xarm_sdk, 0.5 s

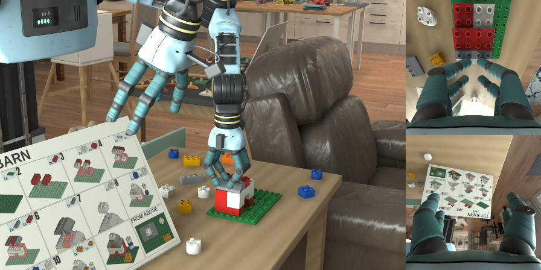R 529 -236 381, -39 -4 -92, 10 -99 -1, 112, tips 19 -66 131, 19 66 131, -19 66 131, -19 -66 131. L 434 198 98, 1 1 -100, 100 10 1, 8, tips 19 14 130, 19 -11 129, -19 -16 131, -19 17 131. Base. Camera 1071 -958 626, -50 81 -30, 85 52 1
right.set_servo_cartesian([528.8, -236.3, 381.4, -179.7, 22.9, 6.2])
right.set_gripper_position(850)
right.move_thumb(18.6, -65.9, 131.2)
right.move_index(18.6, 65.7, 131.2)
right.move_middle(-18.6, 65.8, 131.2)
right.move_ring(-18.6, -65.7, 131.2)
left.set_servo_cartesian([433.7, 198.3, 97.6, 179.6, -0.7, 95.7])
left.set_gripper_position(64)
left.move_thumb(18.9, 13.6, 129.8)
left.move_index(18.6, -11.0, 128.6)
left.move_middle(-18.6, -16.5, 130.7)
left.move_ring(-18.6, 16.5, 130.8)
base.move(0.0, 0.0, 0.0)

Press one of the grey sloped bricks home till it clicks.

right.set_servo_cartesian([530.5, -236.0, 380.5, -179.7, 23.1, 6.1])
right.move_middle(-18.6, 65.7, 131.2)
left.set_servo_cartesian([433.5, 198.3, 86.3, 179.9, -0.3, 95.7])
left.set_gripper_position(277)
left.move_thumb(17.8, 26.8, 132.8)
left.move_index(18.6, -28.1, 133.5)
left.move_middle(-18.6, -18.5, 130.9)
left.move_ring(-18.6, 18.6, 131.0)
base.move(0.1, 0.0, 0.0)
